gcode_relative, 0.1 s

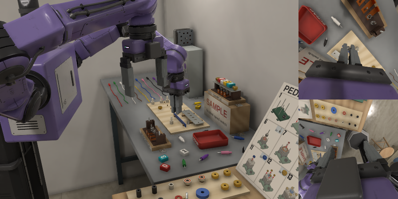R 410 -246 313, 1 0 -100, -76 -65 0, 94. L 506 114 95, 1 0 -100, -81 59 -1, 10. Base. Camera 441 -968 545, -3 94 -35, 100 1 -6

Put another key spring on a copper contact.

T2 G91 G1 X-6.4 Y-4.7 Z2.9 A-0.2 B0.3 C3.8 S6.4
